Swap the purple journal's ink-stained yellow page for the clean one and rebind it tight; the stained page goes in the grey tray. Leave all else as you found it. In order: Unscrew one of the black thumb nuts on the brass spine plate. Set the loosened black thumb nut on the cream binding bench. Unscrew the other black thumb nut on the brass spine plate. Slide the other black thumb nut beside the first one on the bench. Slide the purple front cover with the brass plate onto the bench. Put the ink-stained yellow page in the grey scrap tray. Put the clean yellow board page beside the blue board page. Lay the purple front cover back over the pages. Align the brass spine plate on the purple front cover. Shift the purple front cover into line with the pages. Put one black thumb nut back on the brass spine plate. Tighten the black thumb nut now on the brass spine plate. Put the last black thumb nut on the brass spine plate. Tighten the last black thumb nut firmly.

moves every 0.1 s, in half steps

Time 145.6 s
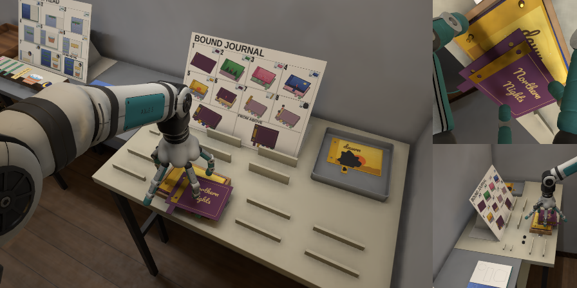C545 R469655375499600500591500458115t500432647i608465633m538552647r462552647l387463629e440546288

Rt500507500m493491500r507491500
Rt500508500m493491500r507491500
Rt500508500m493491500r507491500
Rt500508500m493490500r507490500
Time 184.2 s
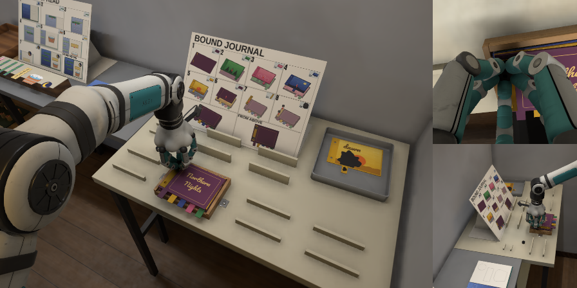C545 R464660392500600500496500400013t500486646i514495646m509512646r491512646l486495646e439559300

hold
hold
R499498496t500503499i495502498m496496497r503496498l506502497
R499496496500494500500t500501499i498501499m499499499r501499499l502500499
R500496498500458500500t500499500i500500499m500501500r500501500l499500500
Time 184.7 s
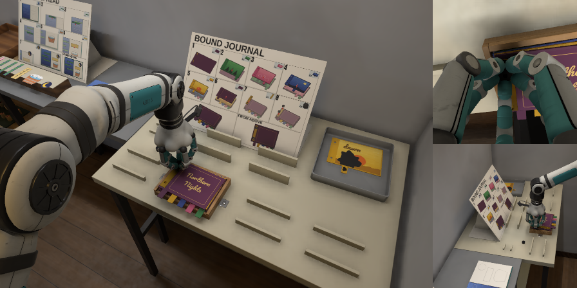C545 R464659392500600500497500400013t500486646i515495646m509512646r491512646l486495646e439560300

R500498498500418500500i500500499r499501500
R500498498500400500500t500499500i501499500m501500500l499500500
R500498498500396500500t500499500i501499500m501500500r500501500l499500500
R500496498500396500500t500497500i503499500m503502500r499503500l497499500
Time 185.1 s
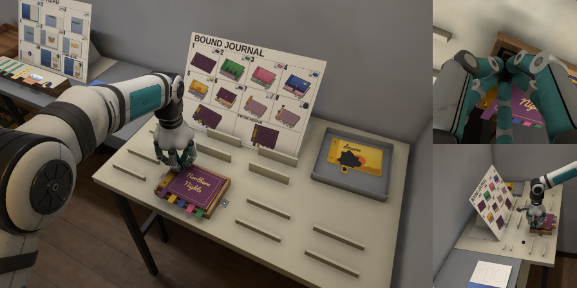C545 R464660392500600499560499420017t500484646i516495646m510514646r490513646l485495646e439560300

R499496496500396500500t500496500i503499500m503504500r498504500l496499500
R501498496500396502500m502503500r498502500
R502498498500396502500t500497500i502499501r499502500l497499500
R500498498500396500500i502499501m501501500r499501500
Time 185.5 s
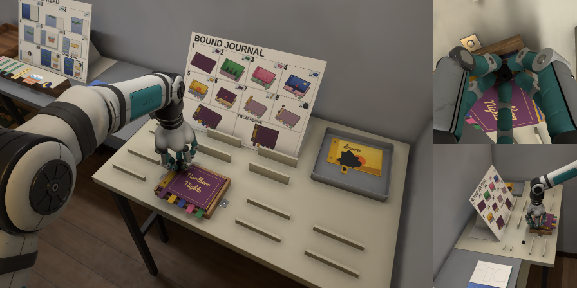C545 R465660392500600500599500486024t500480646i518494646m512517646r488516646l481494646e439560300

R500498498500396500500
R500496498500396500500i502500500
R499498496500396500500l499500500
R499498496500396500500t500499500i501500500
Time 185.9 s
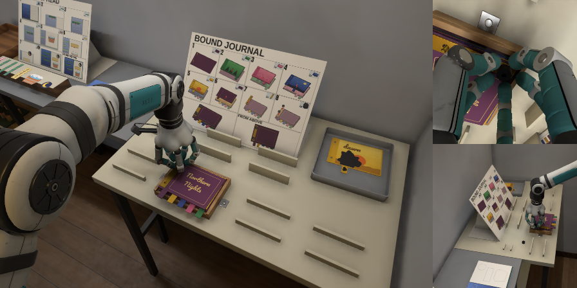C545 R465660392501600500580500560026t500479646i520493646m513517646r487517646l480493646e439559300

R500498498500396500500
R500496498500396500500t500499501r500501501
R500498498500396500500
R499498496500396500500
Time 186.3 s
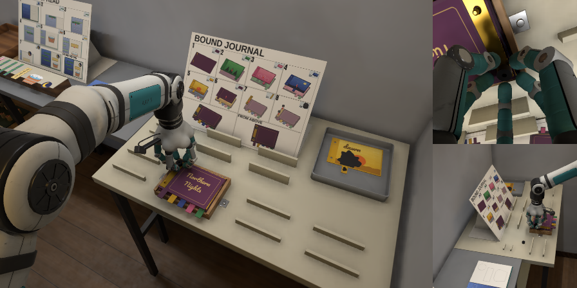C545 R464660392501600500515500599028t500478647i521493646m513517646r487518647l479493646e439559300

R499498496498396500500
R500496498498396500500
R500498498500396500500
R500498498500398500500
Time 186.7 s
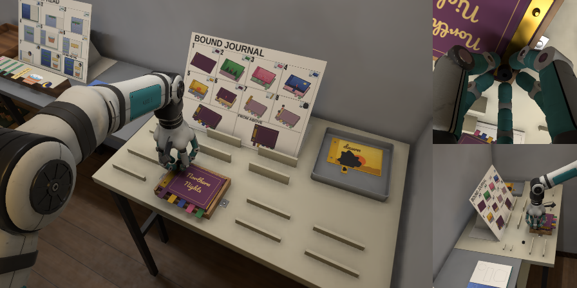C545 R464660392500600500441501581028t500478647i521493646m513517646r487518647l479493646e439560300

R500496498500398500500
R500498498500396500500
R499498496500396500500
R499498496500396500500t500501500r501499500
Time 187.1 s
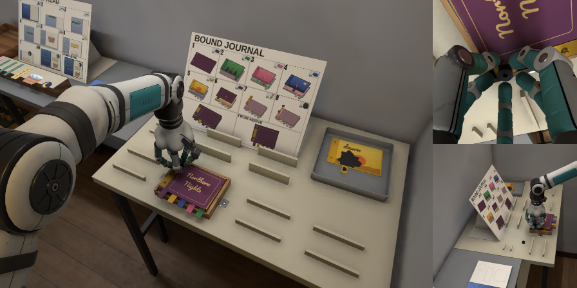C545 R464660392501600499401501516028t500478647i521493646m513517646r487518647l479493646e439560300

R500496498500396502500t500505500i497501501m498497501r503496500l503501501
R500496498500396502500t500506500i493502501m496495501r503495500l506502501
R502498498500396500500t500506500i495502500m497496500r503495500l504501500
R499498496500396500500t500506499i494502499m496495499r503495499l506502499
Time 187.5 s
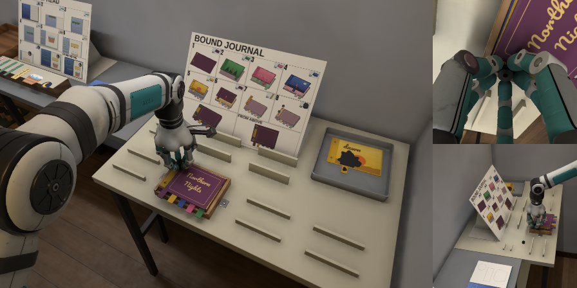C545 R465660392500600499418500442018t500484647i516495647m510514647r490514647l483495647e439560300

R499500496500406500500t500502499i496501498m497497498r502497498l504501498
R500498498502442500500t500504497i492502496m495493496r504494496l507502496
R500498498502488500500t500506496i490503495m495492495r506493495l509503495
R500498498500544500500t500505497i492502496m496494496r505495496l507502496
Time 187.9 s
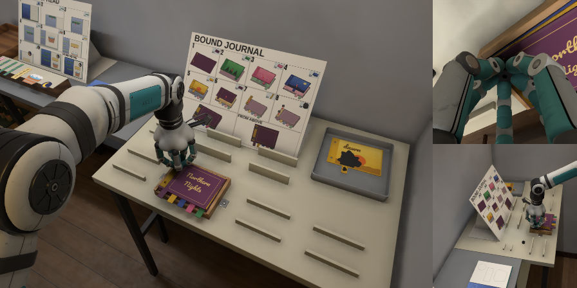C545 R464660392500600500450500413013t500486646i514496646m509512646r491511646l486495646e439559300

R500496498500586500500t500503498i494501497m497496497r504496497l505502497
R500496498500602500500m496496497l506501497
R500496498502604500500t500504498i493502496m495495497r504495497l507501497
R500496498502604500500t500505498i492502495m494494496r505494496l508501496
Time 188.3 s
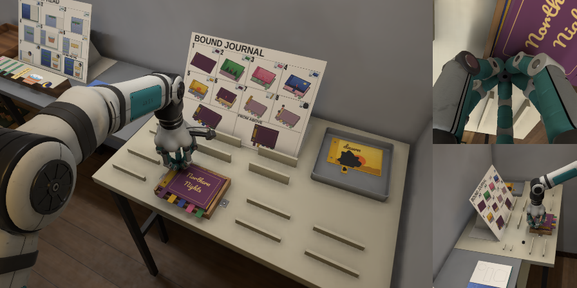C545 R464660392500600500406500466013t500486646i514495646m509511646r492512646l486496646e439560300

R500496498500604500500i491503495r505493496
R500496498500604500500
R500496498500604500500l508502496
R500496498500604500500r504494496
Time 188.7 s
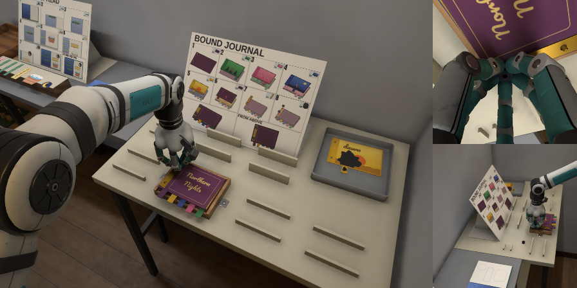C545 R464660392500600500409500542013t500486646i514496646m509511646r492512646l486495646e439560300

R502496498500604500500
R501496496500604500500
R499496496500604500500
R500498498500604500500
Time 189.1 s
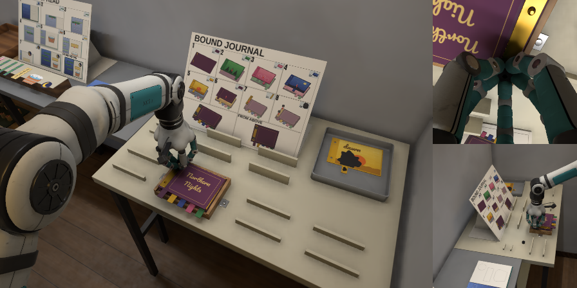C545 R464660392500600500465500594013t500486646i514496646m509511646r492512646l486496646e439560300

R500498498502604500500
R500496498502604498500
R500496498500604500500
R500496498500604500500m493495495l508501495
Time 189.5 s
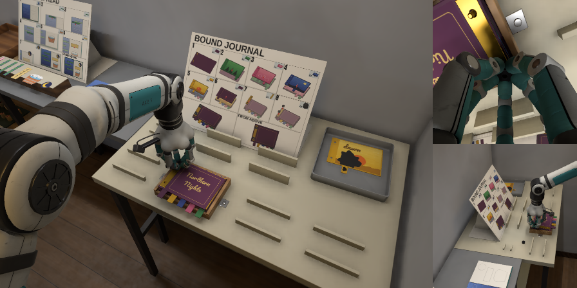C545 R464660392500600500541500591013t500486646i514495646m509511646r492512646l486496646e439560300

R502496498500604500500
R500496498500604500500
R500496498502604500500
R500496498502604500500
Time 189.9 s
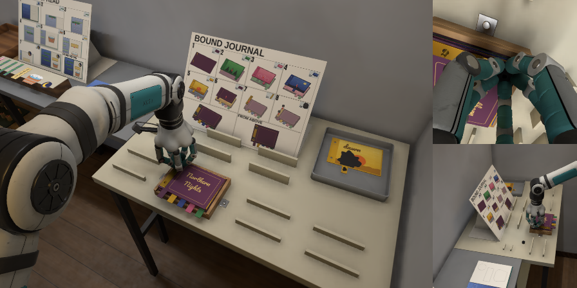C545 R464660392500600500593500536013t500486646i514496646m509511646r491511646l486495646e439560300

R499496496500604500500
R499496496500604500500
R500496498500604498500
R502496498500604498500t500503499i495506497m496496498r503495498l506500498
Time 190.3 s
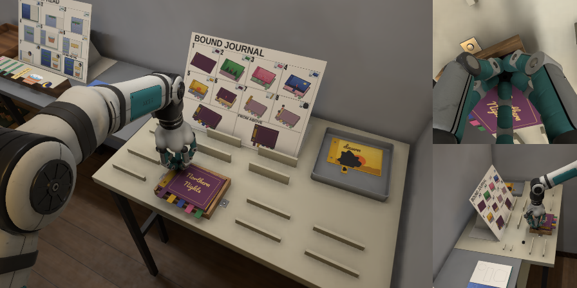C545 R464660392500600499592500460013t500486646i512491646m509512646r491512646l486495645e439560300

R502496498502604500500t500503498i497510497r503494497
R502496498502606500500t500504498i495506497m495495497l506501498
R499498496500604500500i493504496m495493495r505493495l507503496
R499498496500604500500t500505497i492503495m495492495r506493495
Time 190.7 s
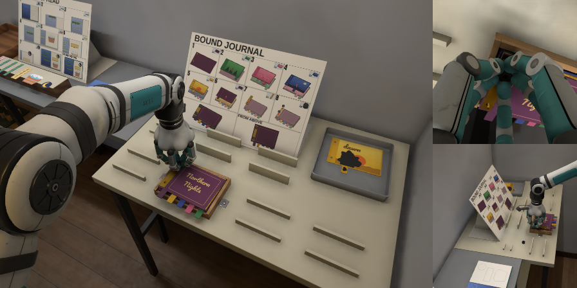C545 R465660392500600500537500407013t500486646i512493646m508513646r491512646l486494646e439560300

R500496498500592500500l507504496
R500496498500552500500
R499496496500516500500
Rt500503499i495503497m495495497r503496498l505503498
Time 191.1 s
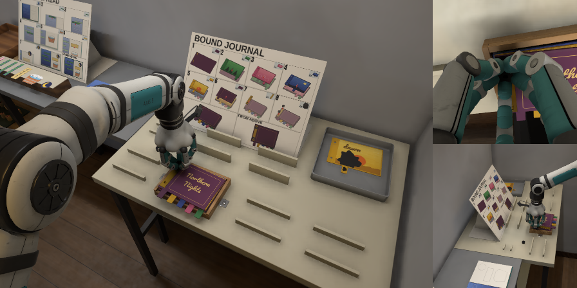C545 R465660392500600500495500400013t500487646i512493646m509512646r491512646l487495646e439560300

Rl504503498
R500498498i495502497
Rt500503498m496495497
Rt500501499i498501499m498498499r502498499l502501499
R500496498t500499500i500501500m500500499r499500500l500499500
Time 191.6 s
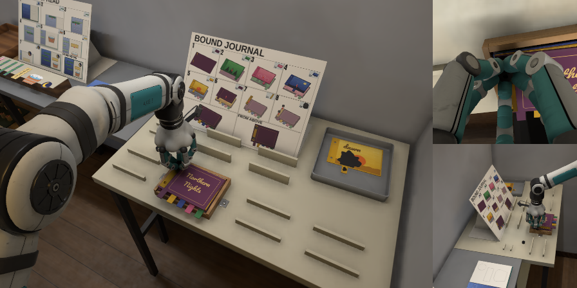C545 R464660392500600500496500400014t500486646i513492646m509513647r491513647l486495646e439560300

R500496498500472500500i501500500m500501500l499500500
R499496496500430500500t500499500m500501500r499501500l499500500
R499496496500404500500t500499500i501499500m501501500l499500500
R500496498502396500500t500498500i502499500m502501500r500502500l498499500
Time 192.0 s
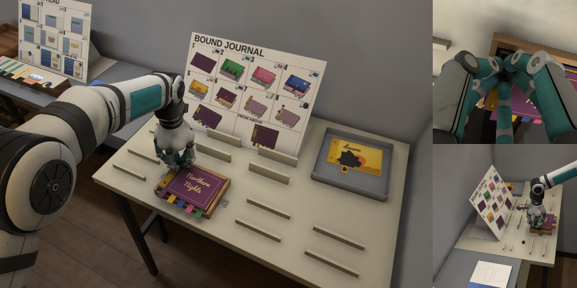C545 R464660392500600499547500412018t500484646i514492646m510514647r490514647l485495646e439560300

R500498498502396500500t500494500i505499500m503504500r498504500l495498500
R500498498500396500500i505500500
R499498496500396500500i505501500l496499500
R499498496500396500500m501501500
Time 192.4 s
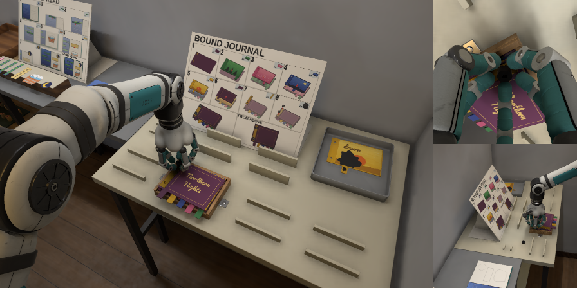C545 R464660392500600500596500470027t500479646i519492646m512518647r488517647l480493646e439559300

R502496498500396500500
R500496498500396500500
R500498498500396500500
R499498496500396500500
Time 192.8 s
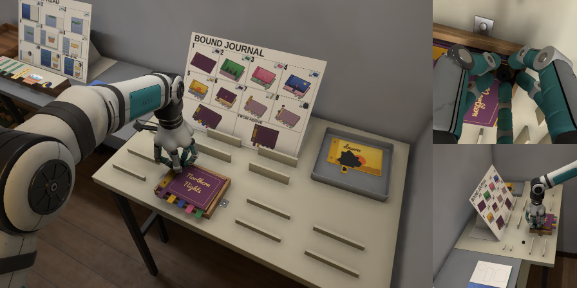C545 R464660392500600500589500546027t500478646i520492646m513518647r487517647l479493646e439559300

R499498496500396500500
R500498498500396500500i501501500
R500498498500396500500
R500498498498396500500
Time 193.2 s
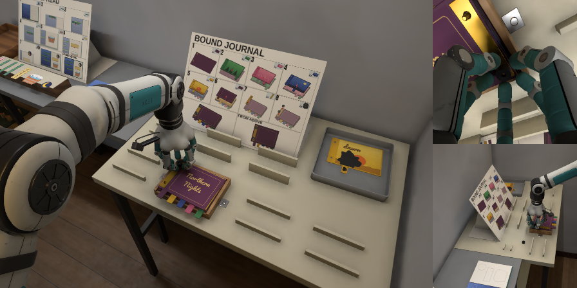C545 R464660392500600500530500595027t500478646i521493646m513518647r487517647l479493646e439559300

R500496498500396500500
R500496498500396500500
R501496496500396500500
R499498496500396500500
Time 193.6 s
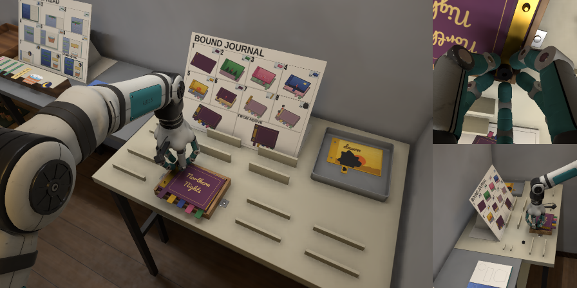C545 R465660392500600500454500589027t500478646i521493646m513518647r487517647l479493646e439559300

R500498498500396500500
R500498498500396500500
R500498498500396500500
R499498496500398500500
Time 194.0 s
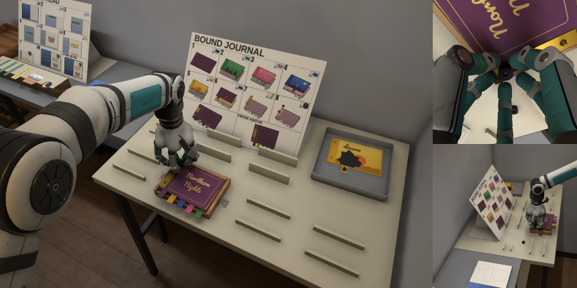C545 R465660392500600500405500531027t500478646i521493646m513518647r487517647l479493646e439560300

R499496496500398500500
R500496498500396500500t500502500i498500500m498497499r502497499l502501500
R500498498500396500500t500506500i495501500m497495499r503495499l506502500
R500498498500396500500t500505501i492503501m497496500r503495500l509503501
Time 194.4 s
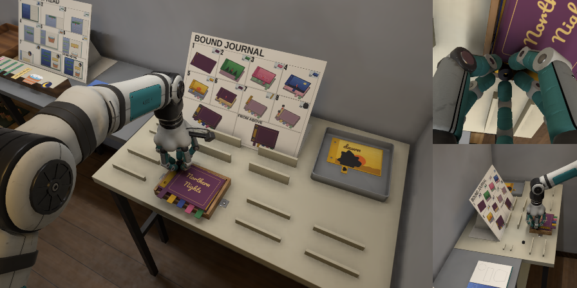C545 R464660392500600499410500456020t500482646i518494646m511515646r489514646l482494647e439560300

R500498498500396500500t500504500i496501500m497496500r503496500l505502500
R500498498500398502500t500505500i495502500m497496500r503496500l505502500
R499500496500430502500t500502499i497501498m499498499r501498499l503501498
R502498498502474500500t500504498i492502496m497495496r504495496l507502496
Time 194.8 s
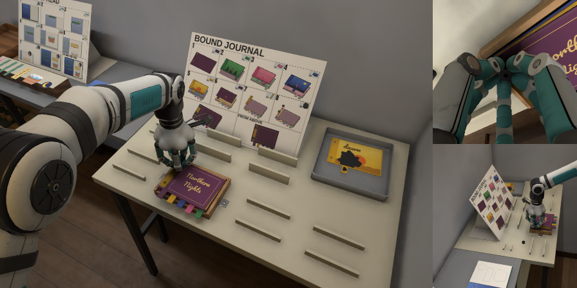C545 R464660392500600499451499413015t500485647i515495647m509513647r490511647l487496647e439560300

R500498498502528500500t500506496i490503494m495492494r507493494l510503494
R500498498500576500500t500503498i493502497m497495497r505496497l506502497
R499496496500600500500t500503498i493503496m497495497l506502496
R499496496500604500500t500504498m496495497r505495497l508502496
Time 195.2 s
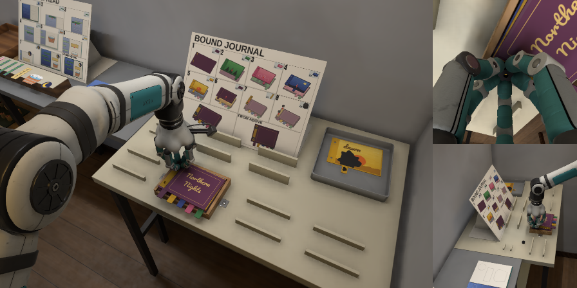C545 R464660392500600500412500452013t500486646i515495647m509512646r491512646l487497646e439560300

R499498496500604500500t500505497i491505495m495494496r505494495l510501495
R500498498500604500500
R500496498500604500500
R500496498500604500500r505494496
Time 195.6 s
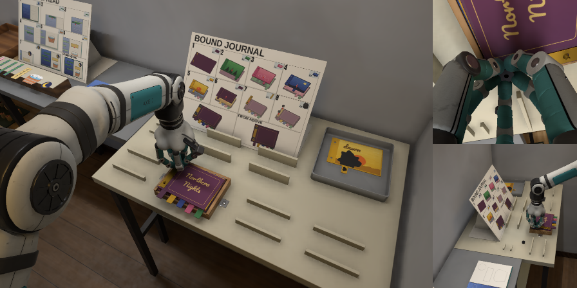C545 R465660392500600500404500527013t500486645i514492647m510513646r492512646l488497646e439560300

R500496498500604498500t500502499i495508496m496495497r503496497l506500497
R500496498500604500500m496495497r503495497l506499497
R500496498502604500500m494494496r502494497l505498498
R499496496502604500500t500504498i495509496m494493496r503494497l506499497
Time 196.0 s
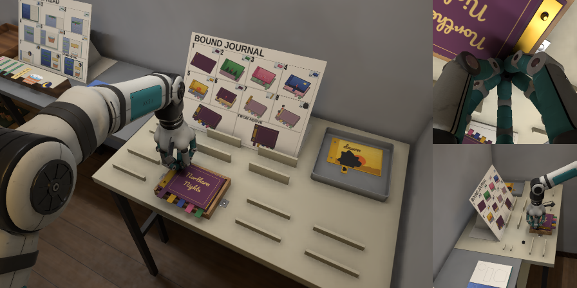C545 R465660392500600500451500587014t500486646i513493646m509514646r491511646l488496646e439560300

R499496496500604500500i494510496m494492495r504494497l507500497
R500496498500604500500t500505498r506494496l508501496
R500498498500604500500m496491495
R500498498502604500500l507502496
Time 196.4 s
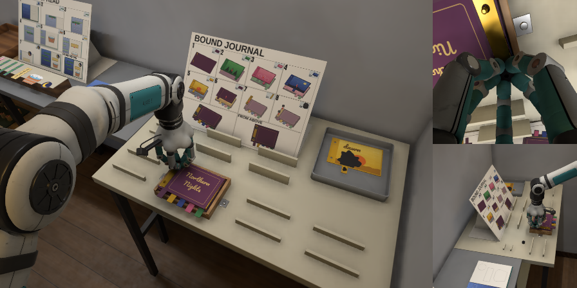C545 R464660392500600499526501597013t500486646i514495646m509514646r491511646l488495646e439560300

R500496498502604500500t500505497
R500496500500604500500
R502496500500604500500
R502496500502604500500
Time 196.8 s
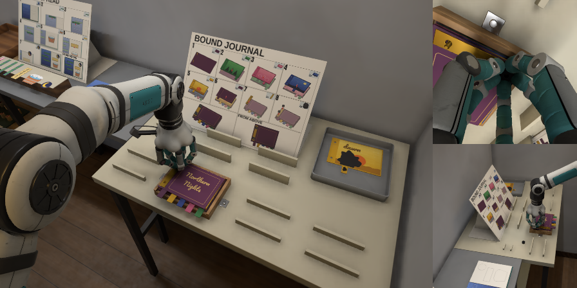C545 R464660392500600499586500551013t500486646i514495647m509513646r491511646l488496646e439560300

R502496500502604498500
R502496500500604500500
R502496500500604500500
R504496499502606498500
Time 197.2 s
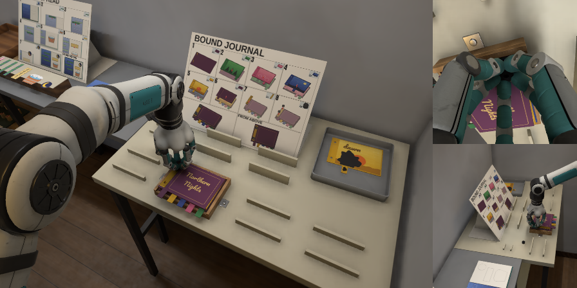C545 R464660392500600499597500475013t500486645i513492646m509513646r491511646l487496646e439560300

R504496497502606498500
R504496497502604500500
R504496499500604500500t500504498i495512495l508499496
R502496500500604498500l508500496
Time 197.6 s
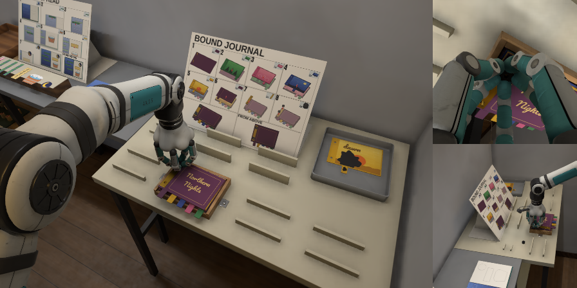C545 R464660392500600499551500414013t500487645i513494646m509513646r491511646l488496646e439560300

R502496498500604498500
R502496498502600500500
R501496496502566500500
hold
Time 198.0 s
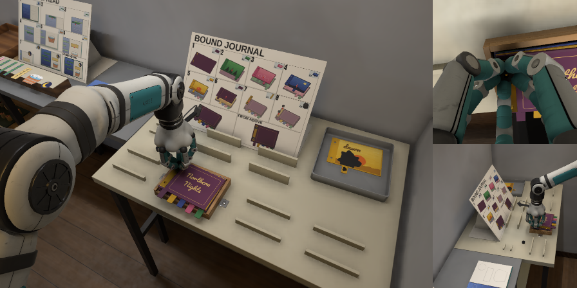C545 R464660392500600500496500400013t500487645i513495646m509513646r491511646l488496646e439559300

hold
R502498498500500500500
hold
hold
R501496496500500500500t500502499i497504498m498496498r503497498l504500498
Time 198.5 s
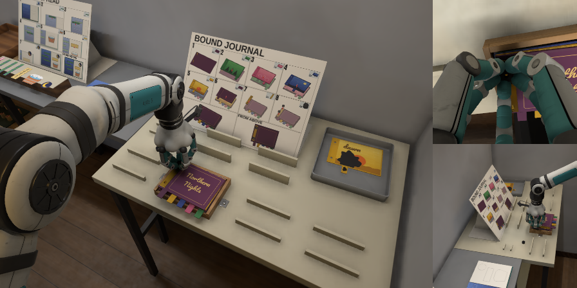C545 R464660392500600500495500400013t500487645i513495646m509513646r491511646l488496646e439559300

R501496496500494500500t500499500i500499500m500499500r501500500l501500500
R501496496500458500500m500501500r500501500l499500500
R499496496500418500500i501500500m501501500r500501500
R500496498500398500500t500500499r500501499l499500499
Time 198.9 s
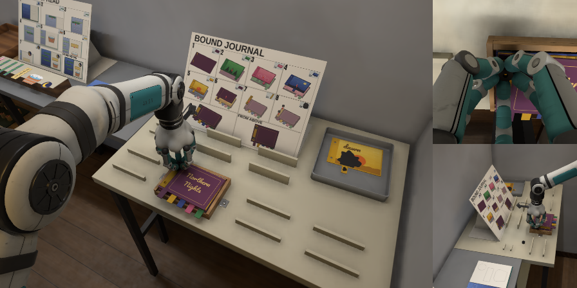C545 R464660392500600500525500403017t500485646i514494647m509515647r489512647l486495647e439559300

R500496498500396500500t500499499i502500499m501501499r500501499
R499498496500396500500t500495500i505499499m503504499r497504499l495499499
R499498496500396500500t500494501i505499500m503503500r497505500l493498499
R500498498500396500500r498504501l494498500
